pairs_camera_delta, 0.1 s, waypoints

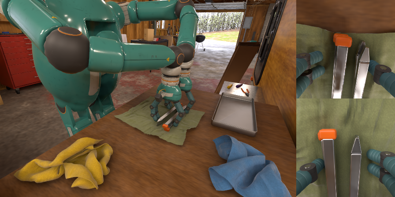R 68 81 605, -4 91 42, -85 -25 46, 62, tips 0 -40 146, 12 38 147, -12 40 147. L 132 42 696, -3 92 40, 85 23 -47, 60, tips 0 39 145, 12 -39 147, -12 -38 146. Base. Camera 1138, 3 -91 -41

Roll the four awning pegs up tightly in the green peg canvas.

R: position x=+0 y=+0 z=+0 rotation rx=-0.2 ry=-0.1 rz=-0.5 grip=-8 thumb thumb_x=+0 thumb_y=-6 thumb_z=+0 index index_x=+0 index_y=-16 index_z=+0 middle middle_x=+0 middle_y=-15 middle_z=+0 | L: position x=+0 y=-1 z=+0 rotation rx=+0.0 ry=+0.8 rz=+0.3 grip=-27 thumb thumb_x=+0 thumb_y=-14 thumb_z=+0 index index_x=+0 index_y=+15 index_z=+0 middle middle_x=+0 middle_y=+15 middle_z=+0 | base forward=+0 left=+0 turn_left=+0.0
